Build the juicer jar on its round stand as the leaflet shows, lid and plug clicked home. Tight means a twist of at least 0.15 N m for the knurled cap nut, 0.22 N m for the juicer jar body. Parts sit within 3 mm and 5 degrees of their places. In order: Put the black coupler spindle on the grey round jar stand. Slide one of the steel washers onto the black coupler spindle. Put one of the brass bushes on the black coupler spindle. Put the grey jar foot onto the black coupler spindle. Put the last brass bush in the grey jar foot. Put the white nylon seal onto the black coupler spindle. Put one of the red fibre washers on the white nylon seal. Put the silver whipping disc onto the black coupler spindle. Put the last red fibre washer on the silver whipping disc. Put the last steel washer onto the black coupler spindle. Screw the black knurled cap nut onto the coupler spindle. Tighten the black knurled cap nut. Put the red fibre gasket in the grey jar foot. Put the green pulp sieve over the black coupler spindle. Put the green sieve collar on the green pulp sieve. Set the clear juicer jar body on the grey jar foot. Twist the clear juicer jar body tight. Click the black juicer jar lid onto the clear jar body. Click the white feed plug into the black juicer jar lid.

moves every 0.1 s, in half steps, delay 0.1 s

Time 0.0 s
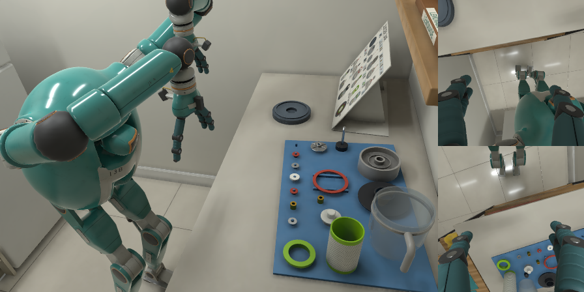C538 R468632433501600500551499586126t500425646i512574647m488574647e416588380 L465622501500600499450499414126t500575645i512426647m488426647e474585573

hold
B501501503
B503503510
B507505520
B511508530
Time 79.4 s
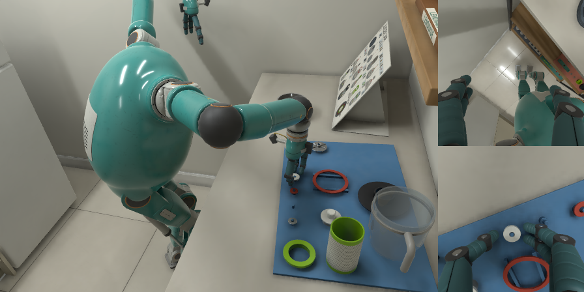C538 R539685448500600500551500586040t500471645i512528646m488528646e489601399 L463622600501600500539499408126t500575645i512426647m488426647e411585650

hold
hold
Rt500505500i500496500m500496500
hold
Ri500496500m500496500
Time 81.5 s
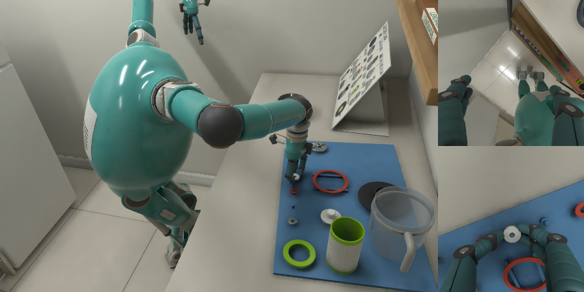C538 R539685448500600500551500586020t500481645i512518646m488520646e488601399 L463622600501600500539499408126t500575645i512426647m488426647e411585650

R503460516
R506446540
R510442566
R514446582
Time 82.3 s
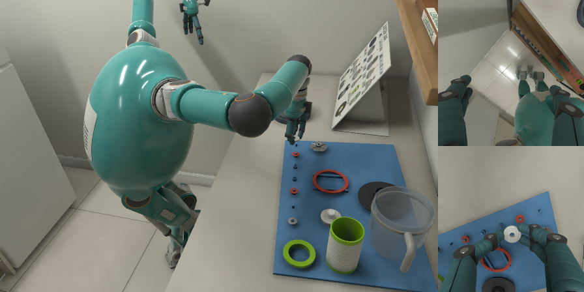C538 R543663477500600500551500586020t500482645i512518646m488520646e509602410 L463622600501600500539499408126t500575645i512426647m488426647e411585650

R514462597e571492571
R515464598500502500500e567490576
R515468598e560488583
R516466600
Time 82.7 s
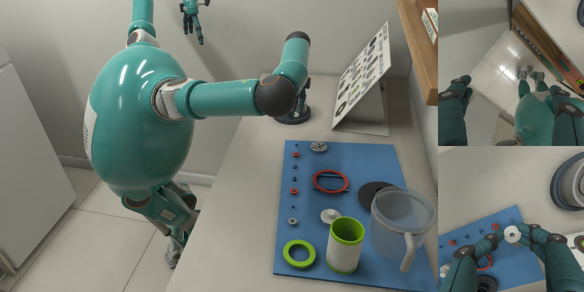C538 R546656496499600500552500585020t500482645i512518646m488520646e521601422 L463622600501600500539499408126t500575645i512426647m488426647e411585650

R516470600
R516472600
R514474601501502497500
R514476603
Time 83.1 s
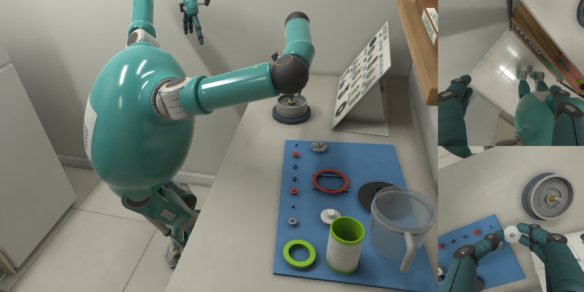C538 R549649518499600500552501585020t500482645i512518646m488520646e532598442 L463622600501600500539499408126t500575645i512426647m488426647e411585650

R514482603
R516492600e511490600
R514506582t500508497i500494498m500492497e507498582
R507524551t500509497i500493498m500491497e506508549
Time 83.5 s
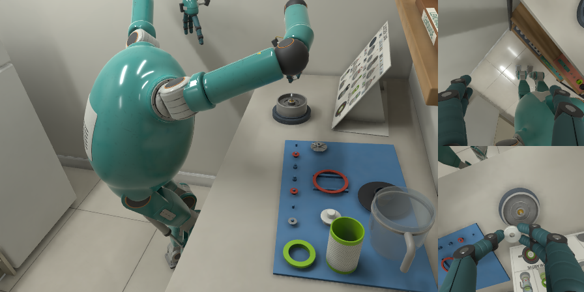C538 R552646540500600500553500585020t500482645i512518646m488520646e536597465 L463622600501600500539499408126t500575645i512426647m488426647e411585650

R503532522e505516520
R503520508
R501512502
R500508500500500500500
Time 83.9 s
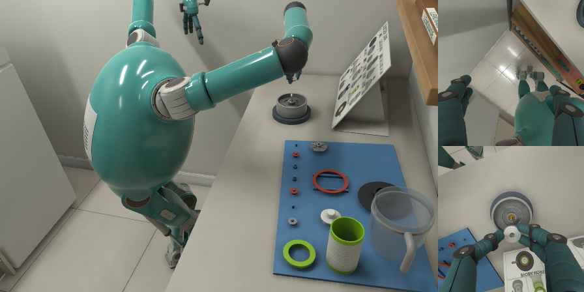C538 R553652545500600500553500585020t500482645i512518646m488519646e537599472 L463622600501600500539499408126t500575645i512426647m488426647e411585650

hold
hold
R499500498
hold
hold
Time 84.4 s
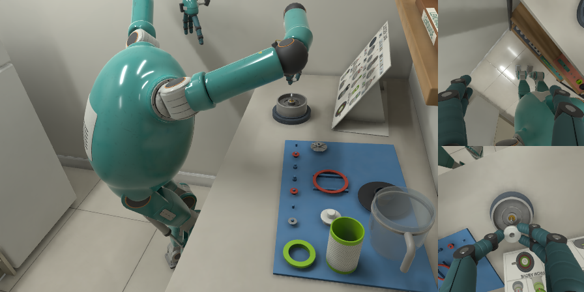C538 R553652545500600500553500585020t500482645i512518646m488519646e537599472 L463622600501600500539499408126t500575645i512426647m488426647e411585650

hold
R500510500
R500524500
R498538501
R496548501
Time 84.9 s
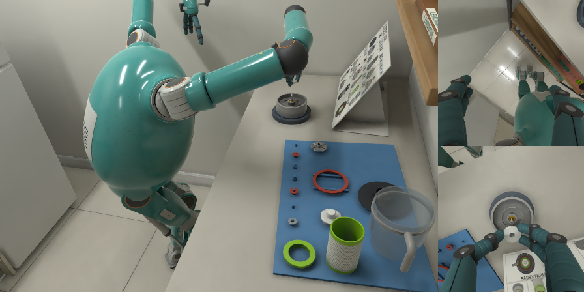C538 R553656545500600500553500585020t500482645i512518646m488519646e538602471 L463622600501600500539499408126t500575645i512426647m488426647e411585650

R496544501
R498534501
R500520500
R502512499
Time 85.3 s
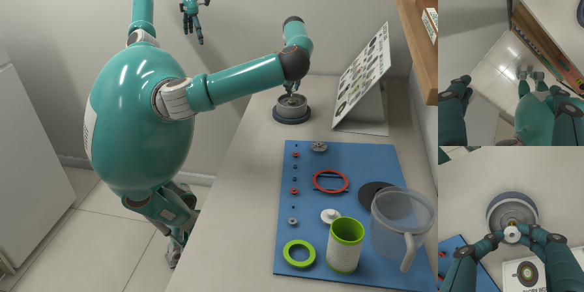C538 R552664545500600500553500585020t500482645i512518646m488519646e539605471 L463622600501600500539499408126t500575645i512426647m488426647e411585650

R504506499
R504504499
R502504499
R500504500
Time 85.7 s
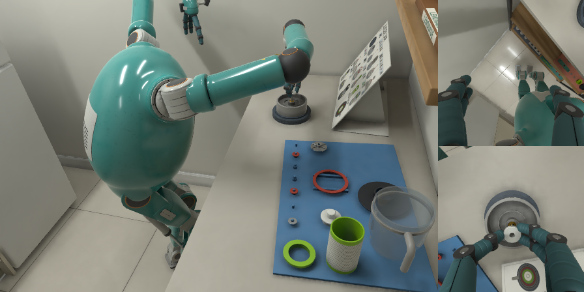C538 R553666545500600500553500585020t500482645i512518646m488519646e539606471 L463622600501600500539499408126t500575645i512426647m488426647e411585650

hold
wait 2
R500502500
R500506500
R498514501
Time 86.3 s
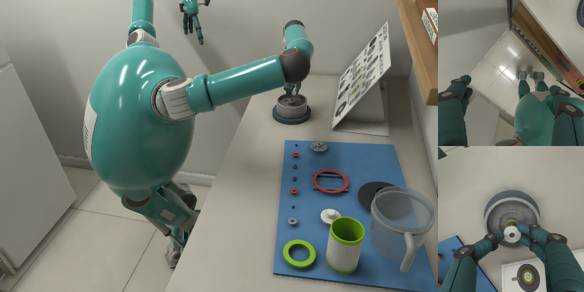C538 R553666545500600500553500585020t500482645i512518646m488519646e539606471 L463622600501600500539499408126t500575645i512426647m488426647e411585650

R497524499
R499530498e503510501
R502532499e501506504
R500520500e501504502
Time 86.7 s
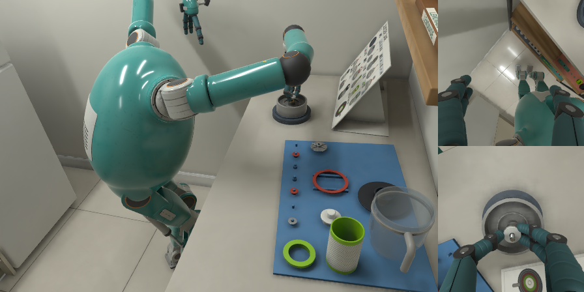C538 R553671545500600500553500585020t500482645i512518646m488519646e540608471 L463622600501600500539499408126t500575645i512426647m488426647e411585650

hold
hold
hold
hold
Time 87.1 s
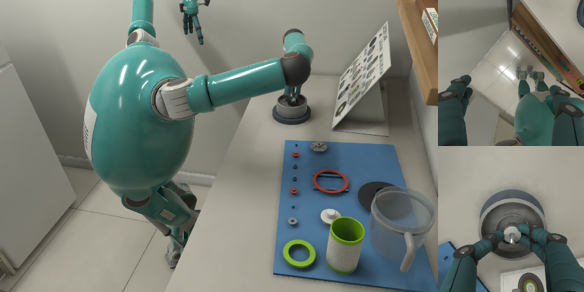C538 R553673545500600500553500585020t500482645i512518646m488519646e540609471 L463622600501600500539499408126t500575645i512426647m488426647e411585650

hold
R501502497
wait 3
Rt500505499i500497499m500496499
Rt500499500i500499500m500499500
Rt500499500i500502500m500502500
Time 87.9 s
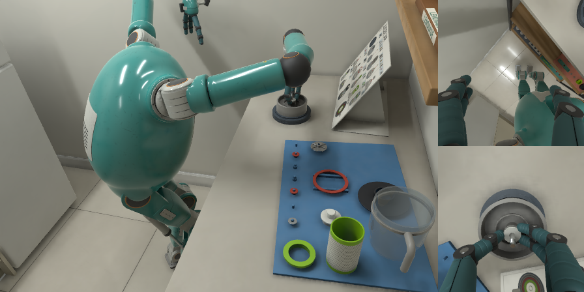C538 R553673545500600500553500585021t500481645i512518646m488520646e540609471 L463622600501600500539499408126t500575645i512426647m488426647e411585650

Rt500498500i500503500m500503500
Rt500497500i500504500m500504500
Rt500492500i500507500m500507500
Ri500508500m500505500
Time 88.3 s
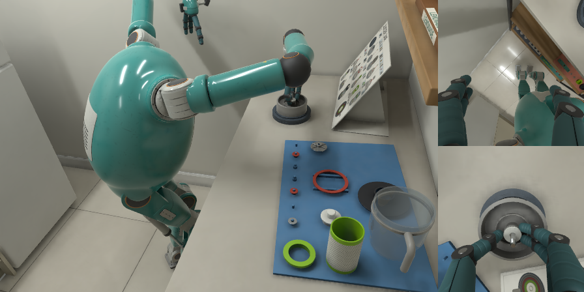C538 R553674545500600500553500585028t500478645i512522646m488524646e540609471 L463622600501600500539499408126t500575645i512426647m488426647e411585650

Ri500505500
Rt500498500
hold
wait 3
R500484500t500502500i500498500m500497500
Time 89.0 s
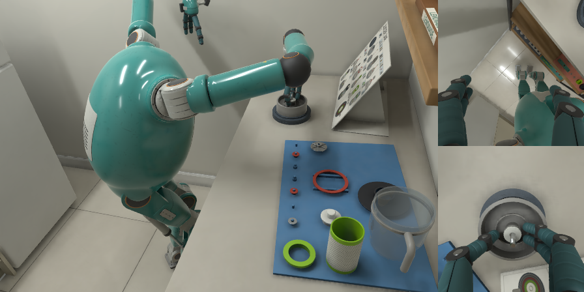C538 R553674545500600500553500585039t500472645i512527646m488528646e540609471 L463622600501600500539499408126t500575645i512426647m488426647e411585650

R499468498t500506499i500497500m500496500
R498448488t500502500m500498500
R497438472t500507498i500495499m500495499
R492452441t500499500i500500501m500500501
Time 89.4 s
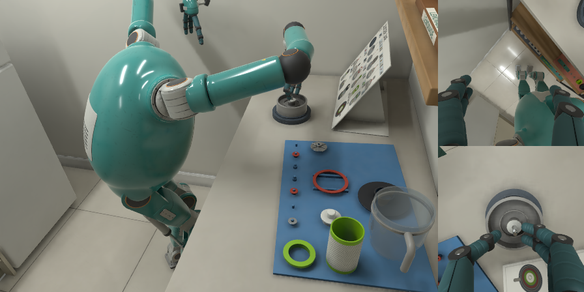C538 R552665543500600500553500585032t500475645i512525646m488525646e539606469 L463622600501600500539499408126t500575645i512426647m488426647e411585650

R490476415t500498501i500501501m500501501
R487494401e482492405
R487502401498498501500m500501500e476494405
R488508403e469494409
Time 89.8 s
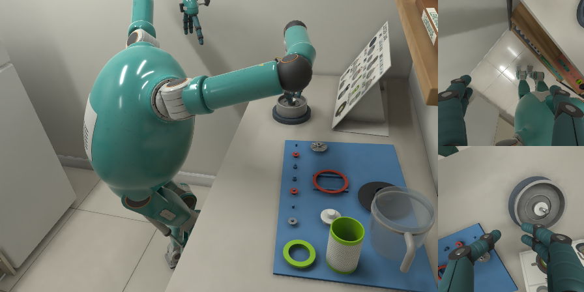C538 R550661524500600500553499585033t500474646i512525647m488525647e536603453 L463622600501600500539499408126t500575645i512426647m488426647e411585650

R489512402501498502500
R489518400
R488520403
R488526405498498501500
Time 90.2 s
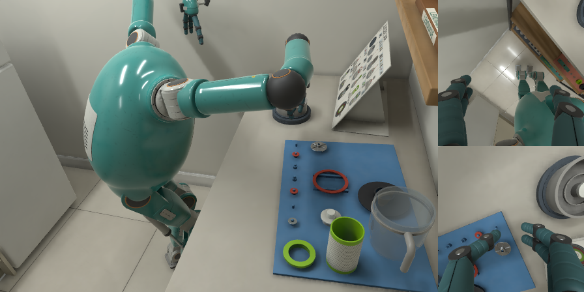C538 R548664502500600501552499585034t500474646i512525647m488525647e528603432 L463622600501600500539499408126t500575645i512426647m488426647e411585650

R489530407
R488536411
R489542419
R493546443500498500500
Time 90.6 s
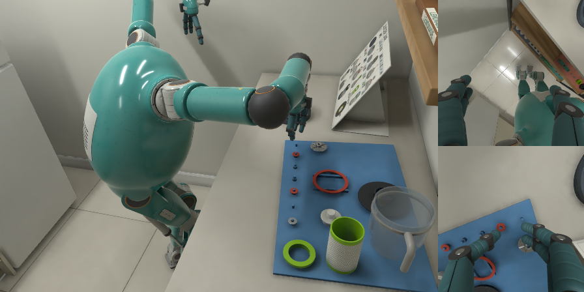C538 R545671482500600500551500586034t500474646i512525647m488525647e516604416 L463622600501600500539499408126t500575645i512426647m488426647e411585650

R497542472
R499530490
R499516498
R500506500
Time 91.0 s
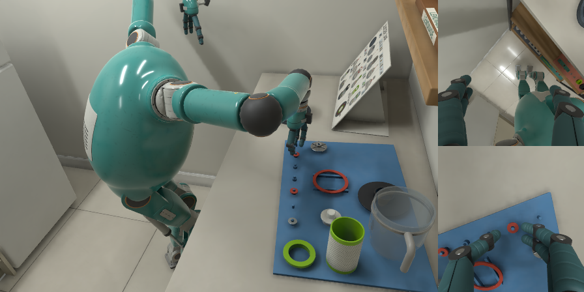C538 R545679476500600500550500586034t500474646i512525647m488525647e511605411 L463622600501600500539499408126t500575645i512426647m488426647e411585650

R500504500
hold
hold
hold
R500514500
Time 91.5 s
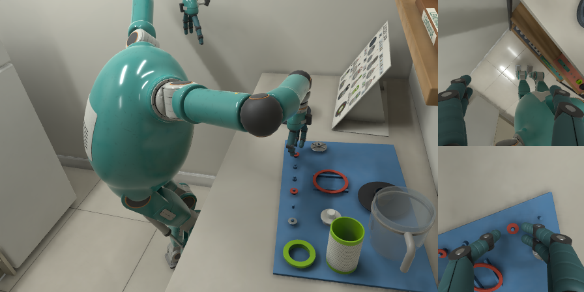C538 R545680476500600500550500586034t500474646i512525647m488525647e511605411 L463622600501600500539499408126t500575645i512426647m488426647e411585650

R502528499
R502530499
R500522500
R500512500
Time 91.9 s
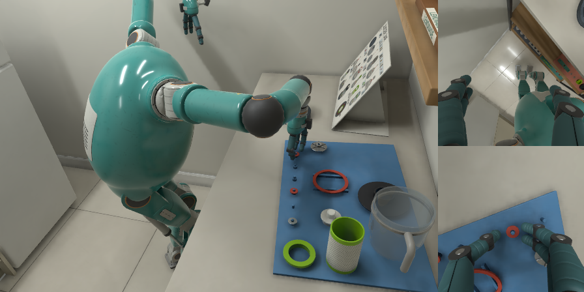C538 R545685476500600500551500586034t500474646i512525647m488525647e512607411 L463622600501600500539499408126t500575645i512426647m488426647e411585650

R500504500
hold
hold
Rt500506500i500494500m500494500
hold
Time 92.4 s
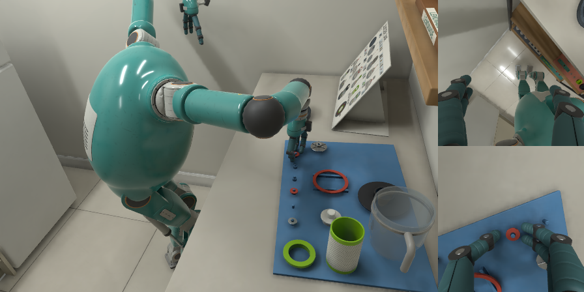C538 R545686476500600500550500586032t500475646i512524647m488524647e512607411 L463622600501600500539499408126t500575645i512426647m488426647e411585650

Rt500506500i500494500
Rt500506500i500494500m500494500
Rt500506500i500494500m500494500
Rt500506500i500494500m500494500
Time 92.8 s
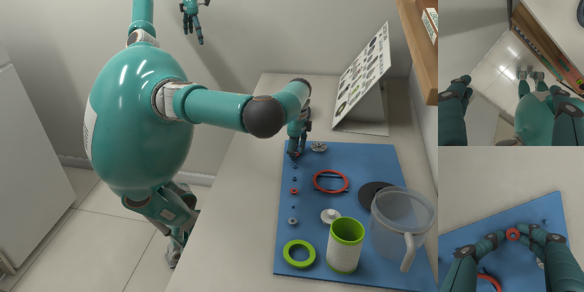C538 R545686476500600500550500586018t500483646i512517647m488519647e512607411 L463622600501600500539499408126t500575645i512426647m488426647e411585650

Rt500501500i500497500m500493500
Rt500504498i500497498m500496498
Rt500508496i500494497m500493497
Rt500512495i500492497m500492496
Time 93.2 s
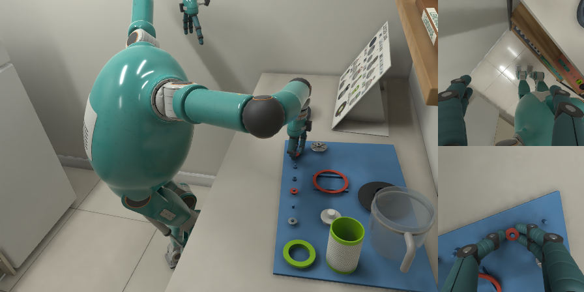C538 R545686476500600500550500586015t500484646i512515647m488516647e512607411 L463622600501600500539499408126t500575645i512426647m488426647e411585650

Ri500492497m500492497
hold
Ri500492497
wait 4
R501500502
hold
